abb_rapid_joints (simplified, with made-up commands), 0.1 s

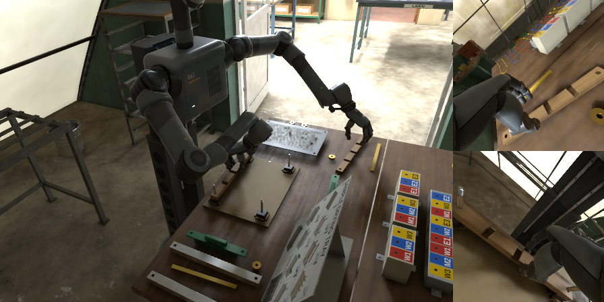R joints 50 25 -81 116 89 -93 -92, 230 20 50, -2 -1 -100, -98 -22 2, 22, tips 17 27 123, 25 66 125, 6 66 125, -14 65 121. L joints 23 84 -55 97 52 -25 43, 565 464 71, 0 -1 -100, -100 -2 0, 44, tips 17 -17 124, 26 -77 125, 6 -77 125, -15 -77 121. Torso joints 736. Base. Camera 920 -827 893, -54 62 -57, 78 62 -6
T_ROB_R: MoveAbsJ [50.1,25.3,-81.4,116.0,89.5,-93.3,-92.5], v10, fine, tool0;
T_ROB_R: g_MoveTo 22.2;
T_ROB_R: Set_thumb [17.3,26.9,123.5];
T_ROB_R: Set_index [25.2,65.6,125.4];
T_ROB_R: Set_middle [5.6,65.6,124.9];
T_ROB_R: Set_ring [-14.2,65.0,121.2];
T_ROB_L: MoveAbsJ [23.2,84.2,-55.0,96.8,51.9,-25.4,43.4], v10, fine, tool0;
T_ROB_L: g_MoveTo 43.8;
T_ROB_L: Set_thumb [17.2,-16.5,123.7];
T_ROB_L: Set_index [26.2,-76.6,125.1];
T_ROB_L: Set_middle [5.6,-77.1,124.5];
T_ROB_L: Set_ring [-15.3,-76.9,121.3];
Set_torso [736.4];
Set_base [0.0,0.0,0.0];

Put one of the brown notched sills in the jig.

T_ROB_R: MoveAbsJ [50.2,25.3,-81.3,116.0,89.6,-93.4,-92.4], v10, fine, tool0;
T_ROB_R: g_MoveTo 9.5;
T_ROB_R: Set_thumb [17.3,25.8,123.5];
T_ROB_R: Set_index [25.2,66.6,125.4];
T_ROB_R: Set_middle [5.6,66.6,124.9];
T_ROB_R: Set_ring [-14.2,66.0,121.2];
T_ROB_L: MoveAbsJ [22.9,82.1,-55.3,94.9,50.7,-24.9,43.3], v100, fine, tool0;
T_ROB_L: g_MoveTo 43.7;
T_ROB_L: Set_thumb [17.3,-16.6,123.7];
T_ROB_L: Set_index [26.1,-77.0,125.1];
T_ROB_L: Set_middle [5.6,-78.0,125.0];
T_ROB_L: Set_ring [-15.4,-76.3,121.3];
Set_base [-0.3,0.0,0.0];
